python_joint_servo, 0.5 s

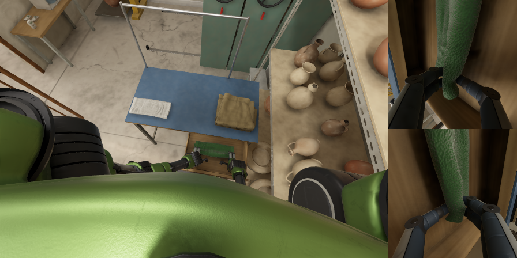R joints 1 -21 70 0 -48 -1, 315 -224 733, 67 0 -75, 75 0 67, 7, tips 0 -9 141, 12 15 146, -12 15 146. L joints -55 -6 59 -2 -51 56, 316 21 734, 67 0 -74, -74 0 -67, 7, tips 0 10 142, 12 -14 146, -12 -13 145. Torso joints 821. Base. Camera 86 8 1800, 35 6 -93, 16 -99 0
right.servo_j([0.023, -0.358, 1.220, 0.004, -0.830, -0.022])
right.gripper.move(0.007)
right.move_thumb(0.000, -0.009, 0.141)
right.move_index(0.012, 0.015, 0.146)
right.move_middle(-0.012, 0.015, 0.146)
left.servo_j([-0.963, -0.113, 1.027, -0.036, -0.896, 0.985])
left.gripper.move(0.007)
left.move_thumb(0.000, 0.010, 0.142)
left.move_index(0.012, -0.014, 0.146)
left.move_middle(-0.012, -0.013, 0.145)
torso.move(0.821)
base.move(0.000, 0.000, 0.000)

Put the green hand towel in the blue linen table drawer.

right.servo_j([0.024, -0.356, 1.244, 0.002, -0.918, -0.022])
right.gripper.move(0.042)
right.move_thumb(0.000, -0.030, 0.146)
right.move_index(0.012, 0.028, 0.146)
right.move_middle(-0.012, 0.028, 0.146)
left.servo_j([-0.940, -0.113, 1.049, 0.026, -0.957, 0.923])
left.gripper.move(0.042)
left.move_thumb(0.000, 0.031, 0.146)
left.move_index(0.012, -0.028, 0.147)
left.move_middle(-0.012, -0.028, 0.146)
